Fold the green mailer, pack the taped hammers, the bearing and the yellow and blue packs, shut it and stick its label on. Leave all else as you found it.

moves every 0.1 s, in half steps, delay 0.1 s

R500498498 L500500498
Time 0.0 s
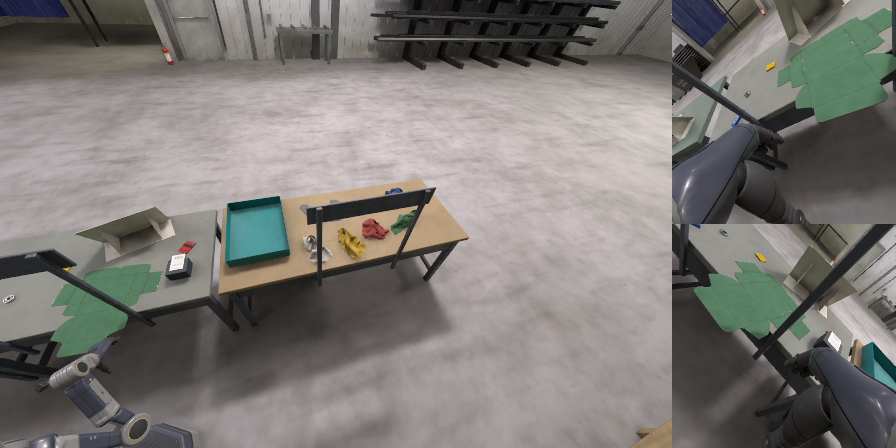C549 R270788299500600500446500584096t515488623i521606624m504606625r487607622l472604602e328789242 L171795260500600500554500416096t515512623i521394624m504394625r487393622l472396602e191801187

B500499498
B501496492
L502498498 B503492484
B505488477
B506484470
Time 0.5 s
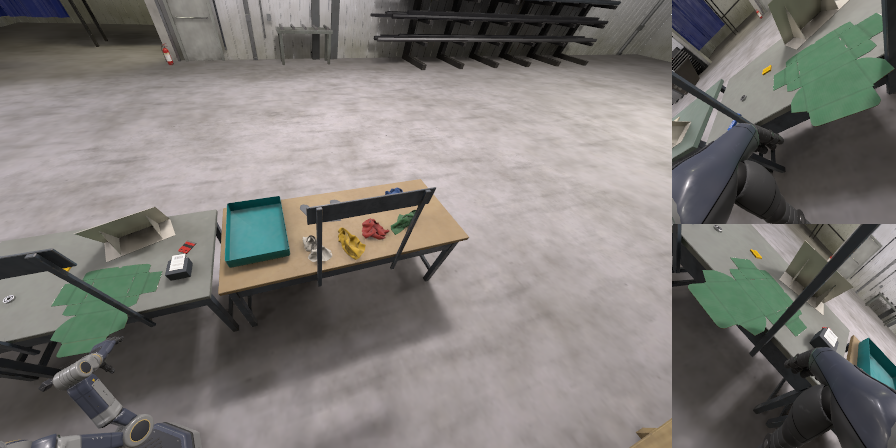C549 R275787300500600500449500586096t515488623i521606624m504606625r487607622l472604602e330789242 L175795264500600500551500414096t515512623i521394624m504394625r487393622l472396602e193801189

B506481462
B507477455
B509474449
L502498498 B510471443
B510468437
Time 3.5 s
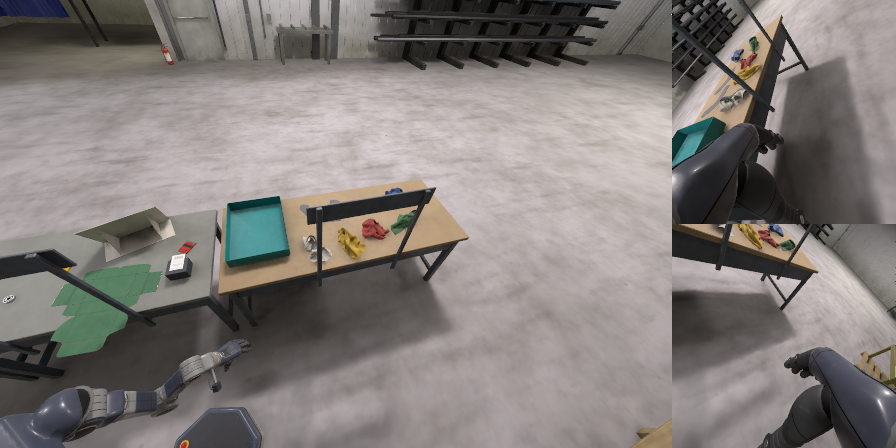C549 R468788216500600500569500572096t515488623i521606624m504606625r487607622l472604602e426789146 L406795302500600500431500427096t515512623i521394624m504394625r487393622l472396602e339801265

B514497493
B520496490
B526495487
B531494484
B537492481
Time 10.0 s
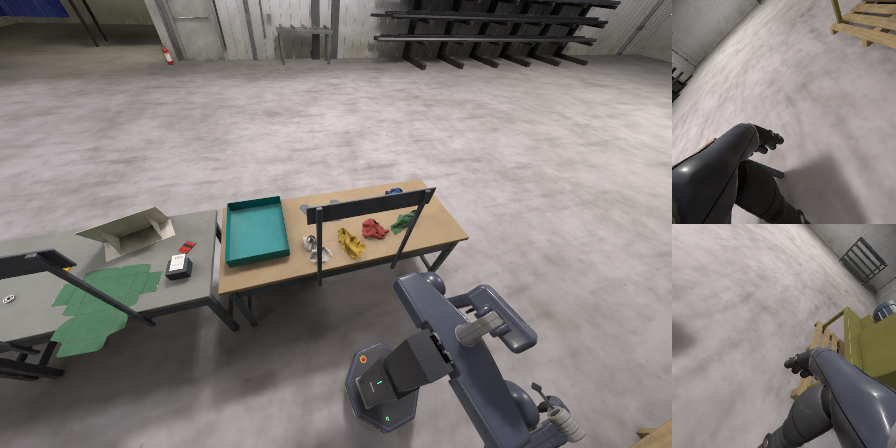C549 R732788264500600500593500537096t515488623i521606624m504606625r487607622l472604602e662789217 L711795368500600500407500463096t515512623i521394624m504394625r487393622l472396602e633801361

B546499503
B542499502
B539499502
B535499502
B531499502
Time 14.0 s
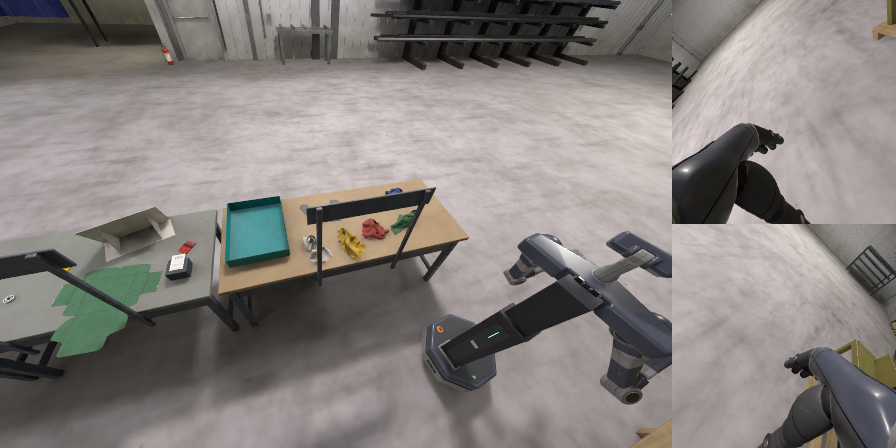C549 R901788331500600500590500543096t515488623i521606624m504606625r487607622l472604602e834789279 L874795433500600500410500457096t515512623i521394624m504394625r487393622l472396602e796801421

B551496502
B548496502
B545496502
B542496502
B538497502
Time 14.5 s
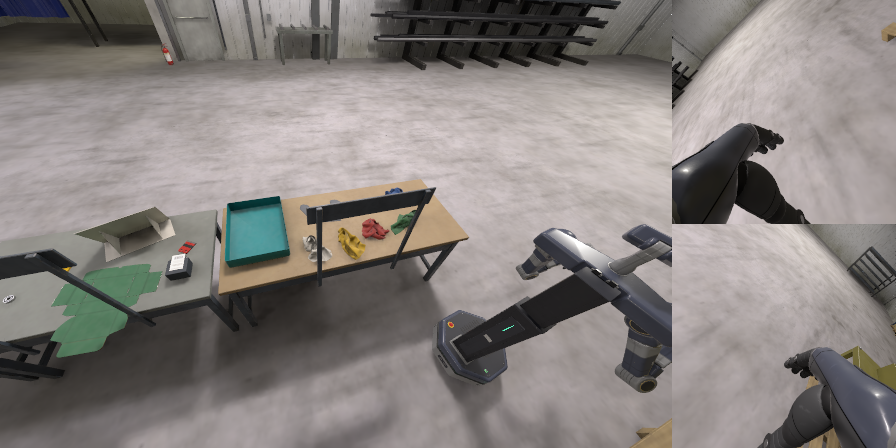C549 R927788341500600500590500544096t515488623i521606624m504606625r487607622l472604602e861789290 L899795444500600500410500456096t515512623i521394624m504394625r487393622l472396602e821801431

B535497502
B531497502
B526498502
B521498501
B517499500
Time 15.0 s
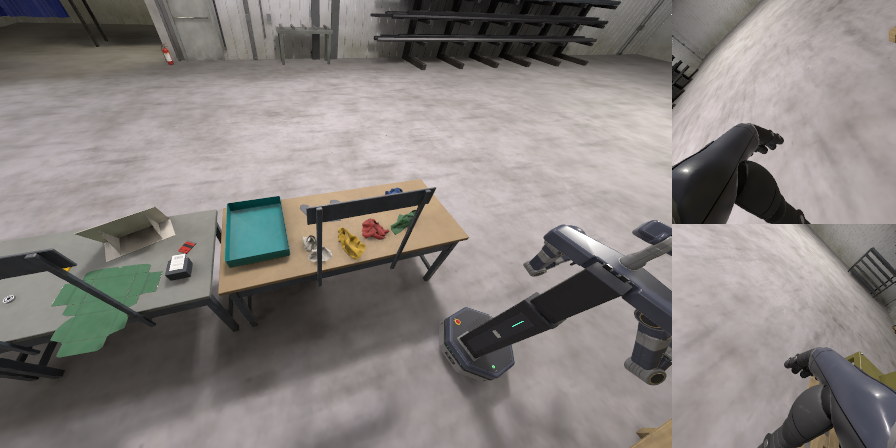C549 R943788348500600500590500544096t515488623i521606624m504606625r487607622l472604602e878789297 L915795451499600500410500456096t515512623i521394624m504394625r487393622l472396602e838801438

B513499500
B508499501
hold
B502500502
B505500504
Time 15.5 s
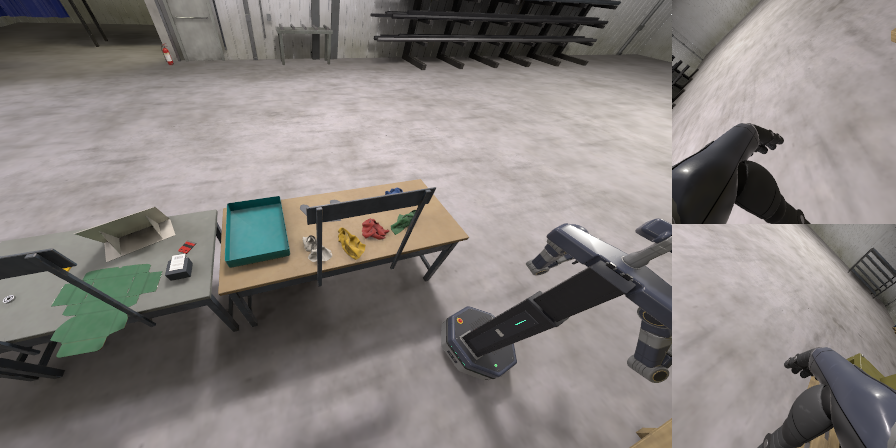C549 R948788350500600500590500545096t515488623i521606624m504606625r487607622l472604602e884789299 L919795453500600500411500455096t515512623i521394624m504394625r487393622l472396602e843801440

B510500508
B515499512
B519499516
B523499519
B526499522
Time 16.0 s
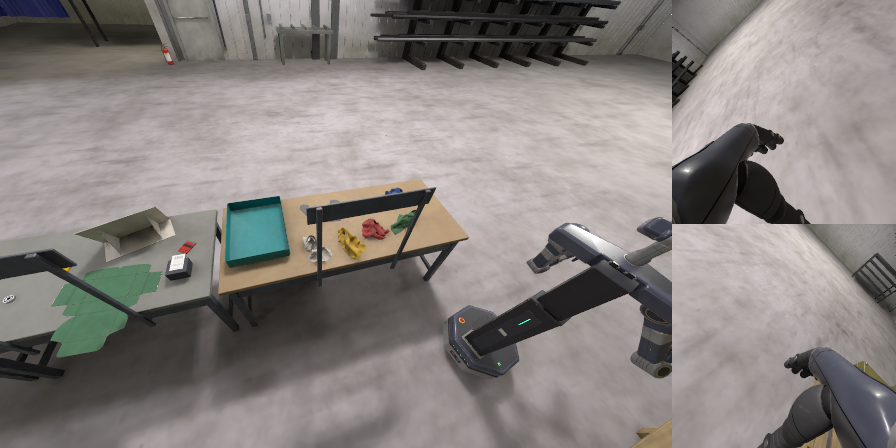C549 R956788359500600500587500548096t515488623i521606624m504606625r487607622l472604602e893789304 L922795460500600500413500451096t515512623i521394624m504394625r487393622l472396602e847801443

B530499526
B534499529
B538499532
B541500535
B544500538
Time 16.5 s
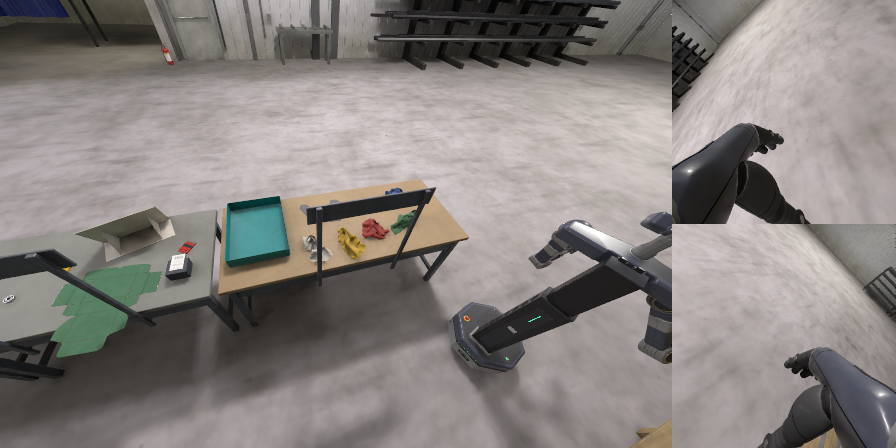C549 R974788381500600500582500558096t515488623i521606624m504606625r487607622l472604602e916789319 L929795478500600500418500442096t515512623i521394624m504394625r487393622l472396602e856801453

B547499540
B550499543
B553499545
B555499547
B557499548
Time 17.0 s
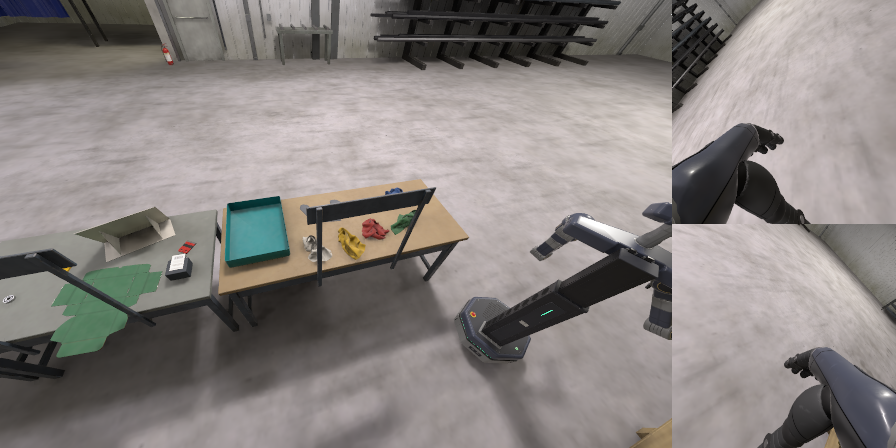C549 R996788417500600500571500570096t515488623i521606624m504606625r487607622l472604602e948789346 L936795506500600500429500430096t515512623i521394624m504394625r487393622l472396602e868801469

B559500550
B561500552
B562500553
B562499553
B563499553
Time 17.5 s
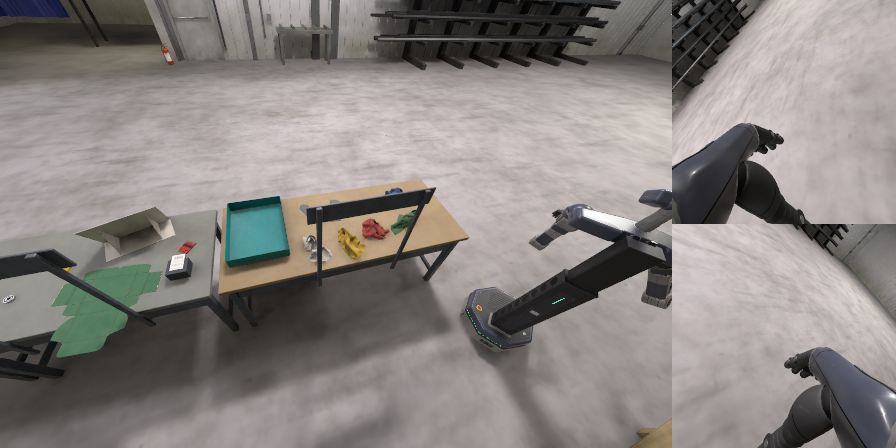C549 R999788466500600500556500583096t515488623i521606624m504606625r487607622l472604602e981789386 L938795541500600500444500417096t515512623i521394624m504394625r487393622l472396602e878801491

B564500554
B564500555
B563500554
B563500554
B562500553
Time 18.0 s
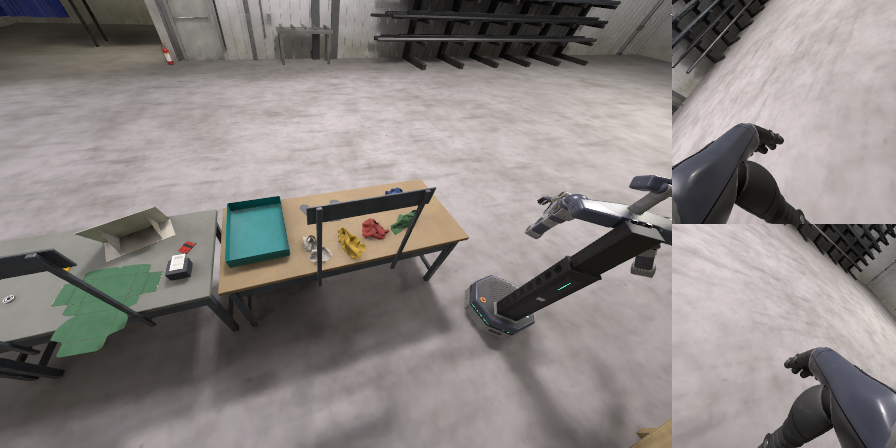C549 R999788520500600500537500593096t515488623i521606624m504606625r487607622l472604602e999789435 L933795578500600500463500407096t515512623i521394624m504394625r487393622l472396602e884801516

B561500552
B560499551
B558499550
B556499548
B554500546
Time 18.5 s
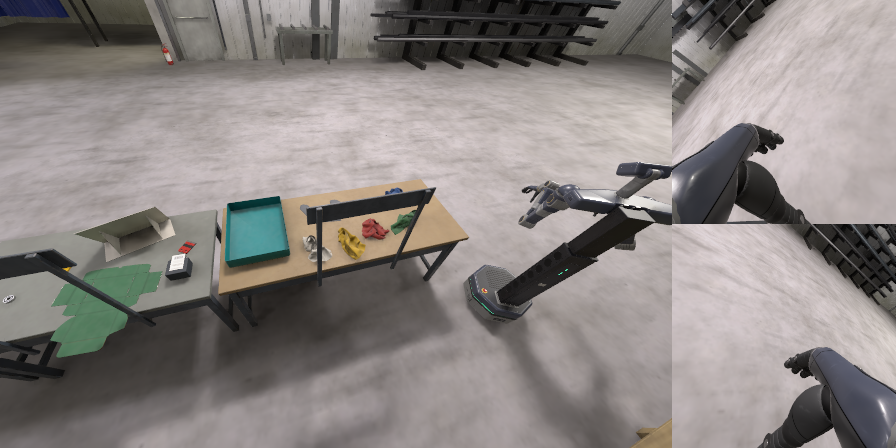C549 R999788572500600500518500598096t515488623i521606624m504606625r487607622l472604602e999789486 L921795611500600500482500402096t515512623i521394624m504394625r487393622l472396602e885801541

B552499544
B549499542
B546499539
B543499536
B540499534
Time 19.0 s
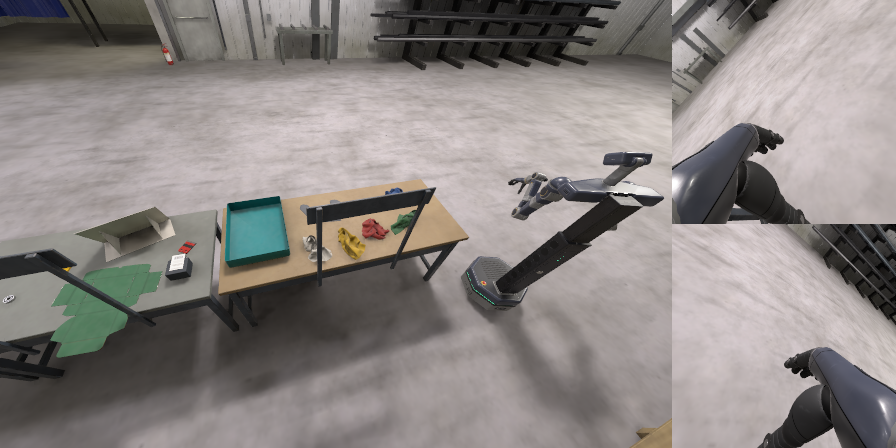C549 R999788614500600500502500600096t515488623i521606624m504606625r487607622l472604602e999789530 L906795636500600500498500400096t515512623i521394624m504394625r487393622l472396602e882801561

B537499531
B533499528
B529499525
B525500522
B521500518
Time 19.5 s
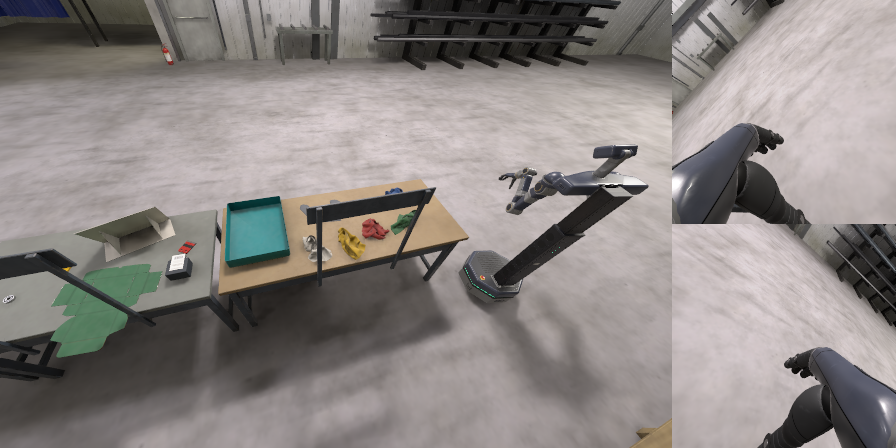C549 R999788641500600500491500600096t515488623i521606624m504606625r487607622l472604602e999789561 L894795651500600500509500400096t515512623i521394624m504394625r487393622l472396602e878801575

B517499514
B513499511
B509499507
B504500504
B502500501
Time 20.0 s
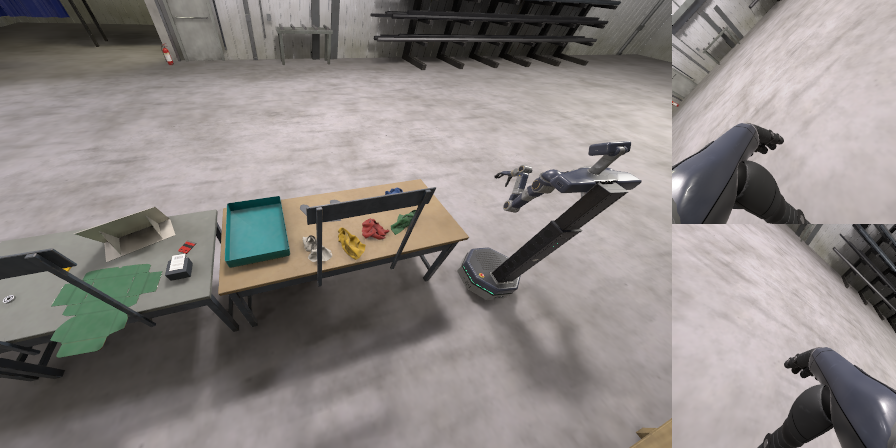C549 R995788651500600500487500599096t515488623i521606624m504606625r487607622l472604602e999789574 L889795657500600500513500401096t515512623i521394624m504394625r487393622l472396602e876801581

B504500501
B508500502
B513500503
B517500504
B521500505
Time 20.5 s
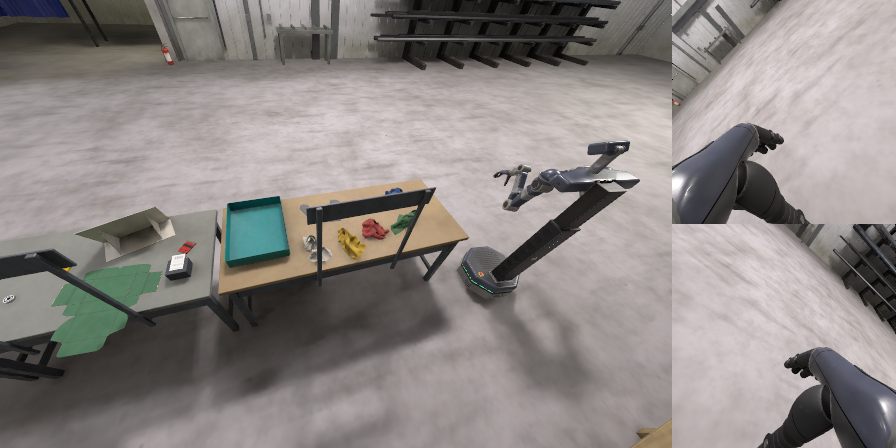C549 R993787656500600500486500599096t515488623i521606624m504606625r487607622l472604602e999789579 L887795661500600500514500401096t515512623i521394624m504394625r487393622l472396602e875801585

B525500506
B529500507
B532500508
B536499508
B539499509
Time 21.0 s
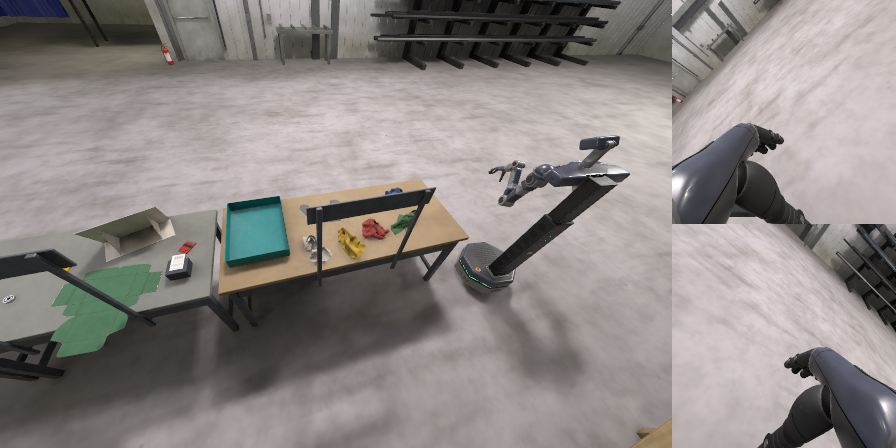C549 R988787673500600500483500599096t515488623i521606624m504606625r487607622l472604602e999789596 L882795675500600500517500401096t515512623i521394624m504394625r487393622l472396602e872801598

B542500510
B546500511
B549500512
B551500513
B553500513
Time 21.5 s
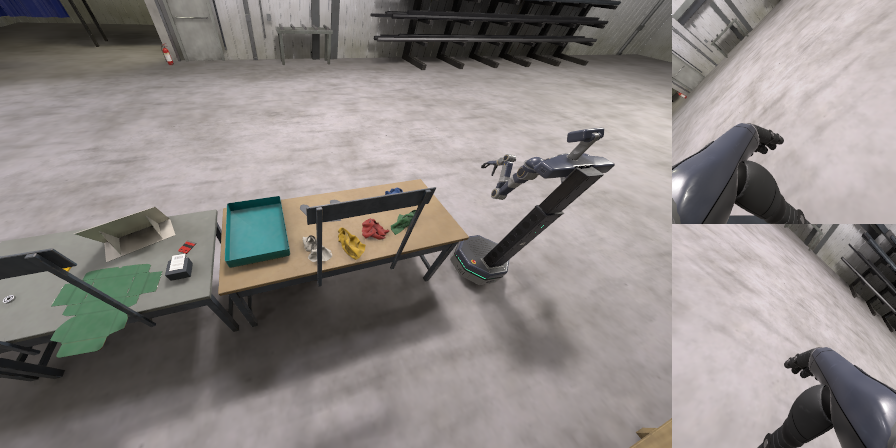C549 R980788700500600500479500598096t515488623i521606624m504606625r487607622l472604602e999789623 L873795698500600500521500402096t515512623i521394624m504394625r487393622l472396602e867801620

B556500513
B558500514
B559500515
B560500515
B562501515
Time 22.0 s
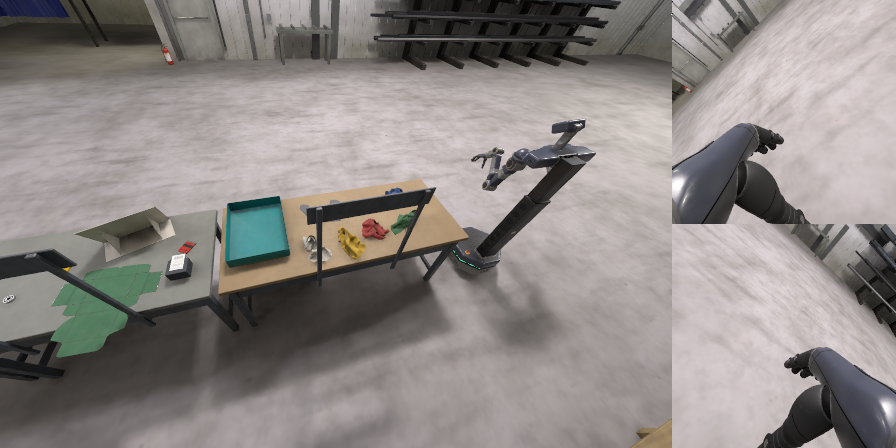C549 R967788734500600500474500597096t515488623i521606624m504606625r487607622l472604602e999789658 L860795726500600500526500403096t515512623i521394624m504394625r487393622l472396602e859801647

B563501515
B563500515
B563500515
B564500515
B564500515
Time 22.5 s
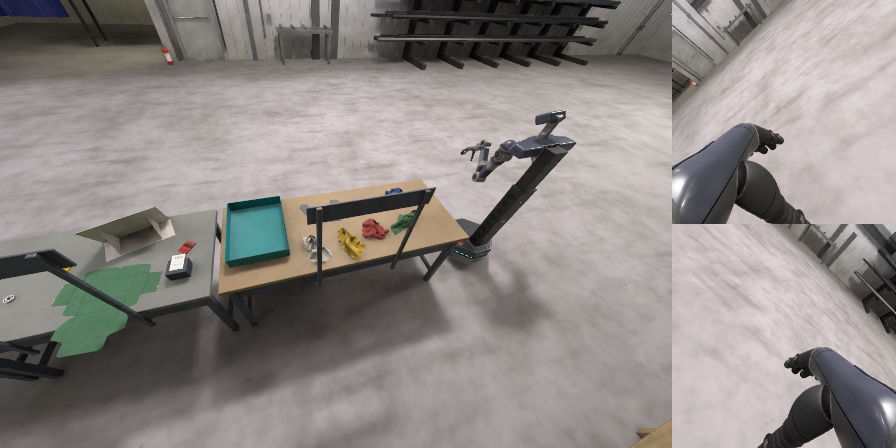C549 R950788771500600500468500595096t515488623i521606624m504606625r487607622l472604602e993789697 L845795756500600500532500405096t515512623i521394624m504394625r487393622l472396602e848801677

B563500515
B562500515
B560500515
B559500515
B558500514
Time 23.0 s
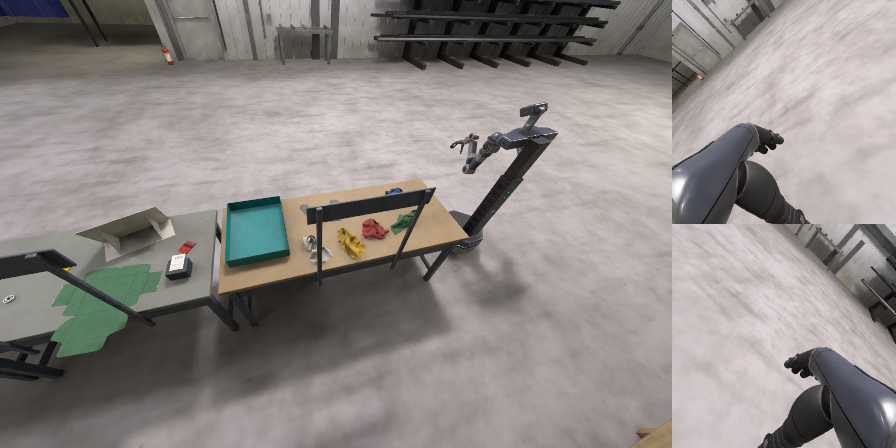C549 R932788806500600500463500593096t515488623i521606624m504606625r487607622l472604602e979789735 L827795785500600500537500407096t515512623i521394624m504394625r487393622l472396602e835801706

B556500513
B554500513
R499498496 B552500513
B549500512
B546500511
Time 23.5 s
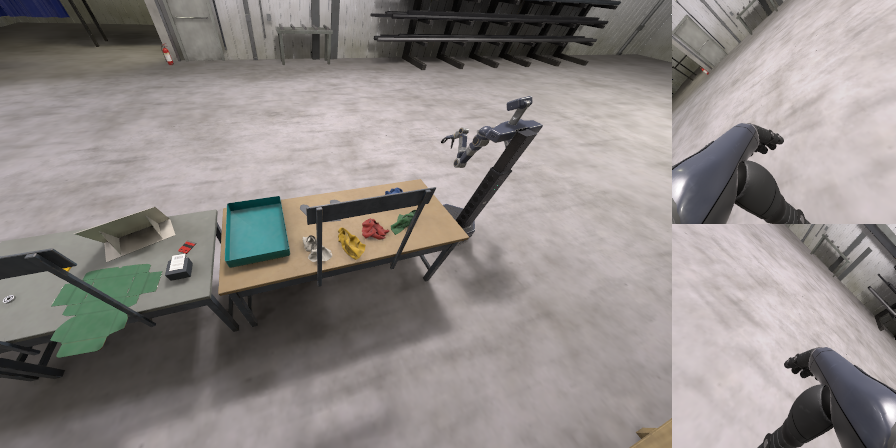C549 R914788835500600500458500591096t515488623i521606624m504606625r487607622l472604602e965789768 L811795810500600500542500409096t515512623i521394624m504394625r487393622l472396602e822801732

B543500510
B540500509
B536500509
B533500508
B529500507
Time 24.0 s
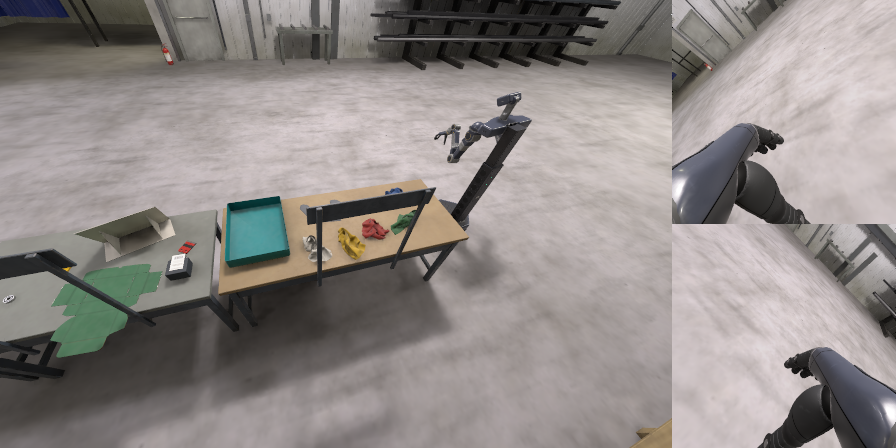C549 R900788857500600500455500589096t515488623i521606624m504606625r487607622l472604602e953789792 L798795827500600500545500411096t515512623i521394624m504394625r487393622l472396602e812801750

B525500506
B521500505
B518500504
B514500503
B509500503
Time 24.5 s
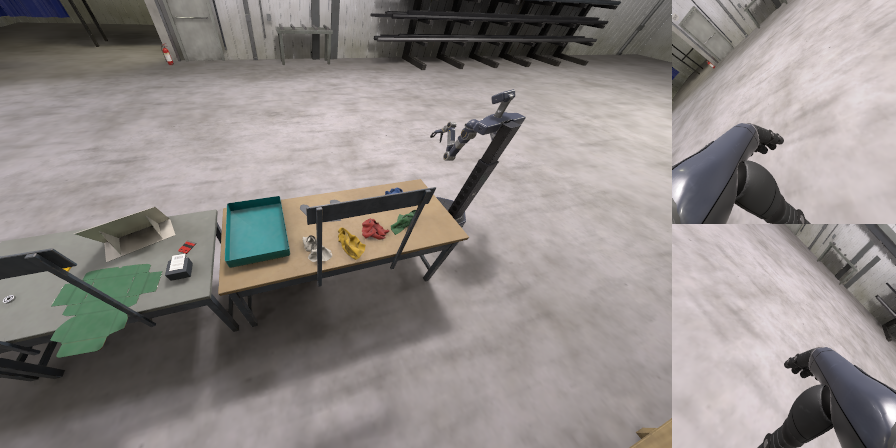C549 R892788868500600500453500588096t515488623i521606624m504606625r487607622l472604602e946789805 L791795836500600500547500412096t515512623i521394624m504394625r487393622l472396602e806801761

B505500502
B502499501
B505499504
B511499509
B517498514
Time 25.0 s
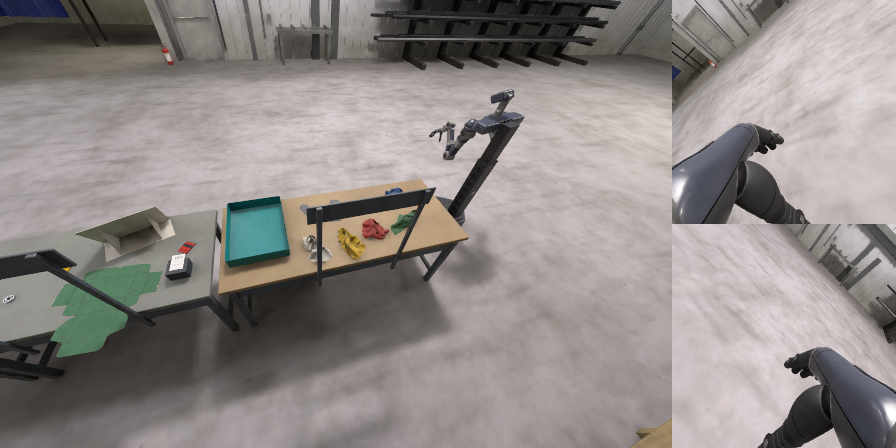C549 R891787870500600500452500588096t515488623i521606624m504606625r487607622l472604602e944789809 L789794838500600500548500412096t515512623i521394624m504394625r487393622l472396602e804801763

B523498518
B529497523
B534497528
B539496532
B544496535
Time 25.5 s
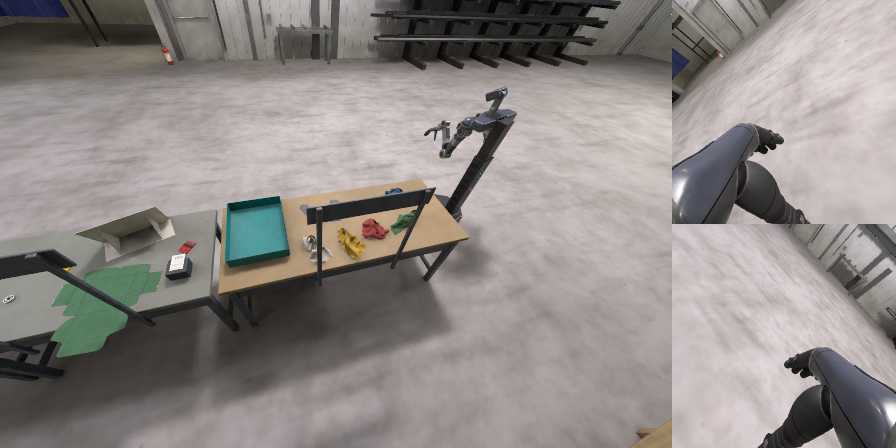C549 R873788887500600500445500583096t515488623i521606624m504606625r487607622l472604602e933789828 L775795845500600500556500417096t515512623i521394624m504394625r487393622l472396602e797801771

B548496539
B551496542
B554496544
B557496546
B560496548
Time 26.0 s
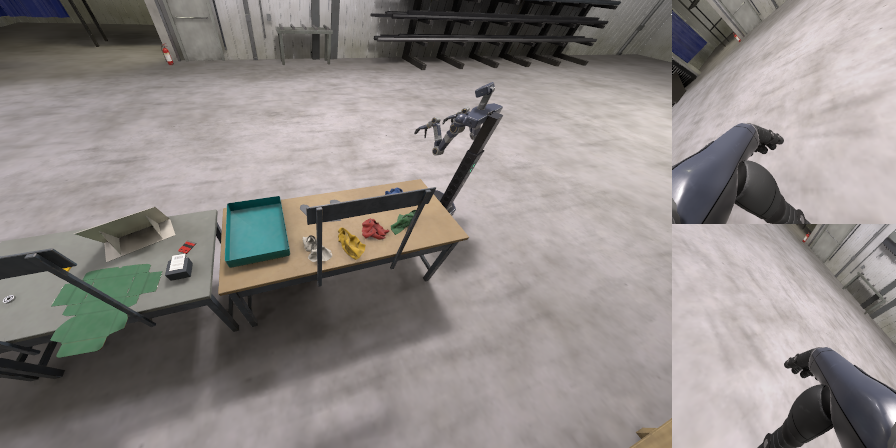C549 R839788912500600500432500573096t515488623i521606624m504606625r487607622l472604602e908789862 L748795855500600500568500427096t515512623i521394624m504394625r487393622l472396602e783801785

B561496549
B561496550
B562495550
B562495550
B560496549
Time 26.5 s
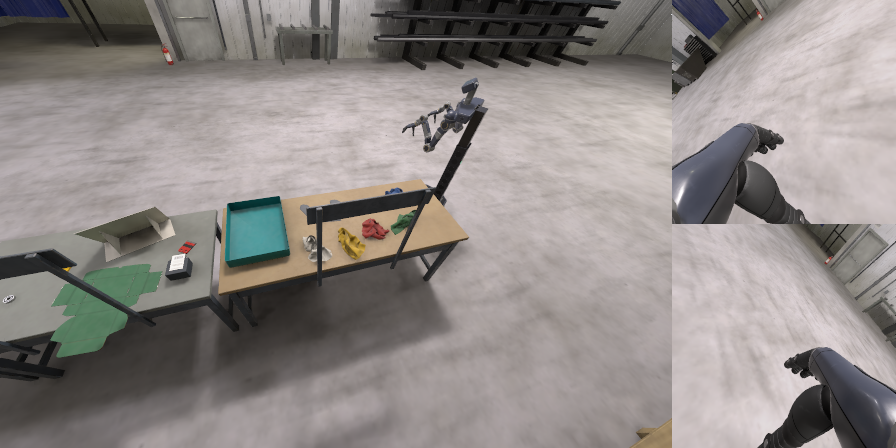C549 R793787934500600500419500559096t515488623i521606624m504606625r487607622l472604602e871789898 L715795861500600500581500441096t515512623i521394624m504394625r487393622l472396602e762801799

B558496547
B556496546
B554496544
B550496541
B546496537
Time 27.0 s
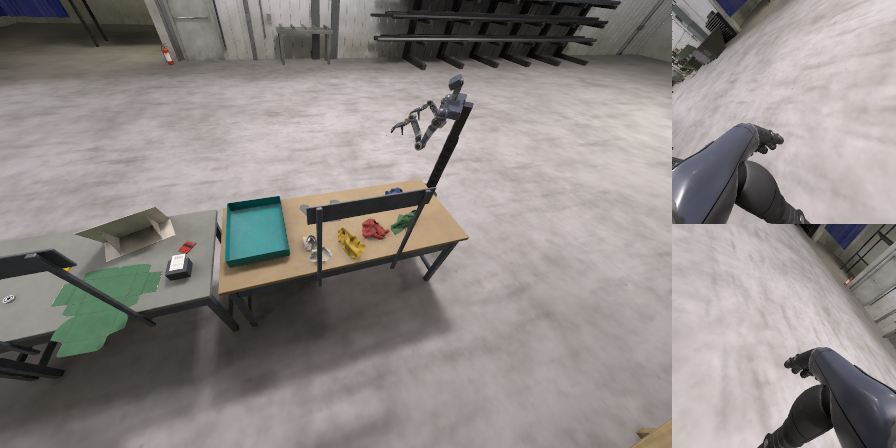C549 R747788946500600500410500544096t515488623i521606624m504606625r487607622l472604602e830789925 L683795861500600500590500456096t515512623i521394624m504394625r487393622l472396602e741801808

B542496534
B538497530
B532497526
B526497522
B521498518
